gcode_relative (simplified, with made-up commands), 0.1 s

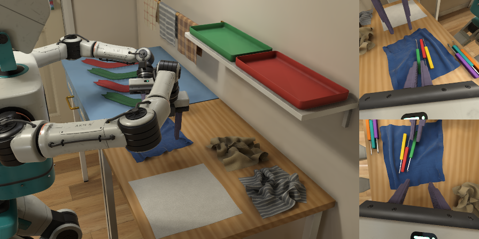R 498 -82 840, 4 20 -98, 99 -17 0, 60. L 492 76 809, -21 -68 -70, -96 29 0, 10. Base. Camera 96 -1138 1554, 34 80 -50, 92 -39 0

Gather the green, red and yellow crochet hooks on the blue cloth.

T1 G91 G1 X-0.3 Y-0.1 Z0.2 A0.2 B-0.1 C-0.1 S59.8
T2 G91 G1 X-0.2 Y-1.0 Z-1.7 A0.0 B0.0 C-0.6 S5.4
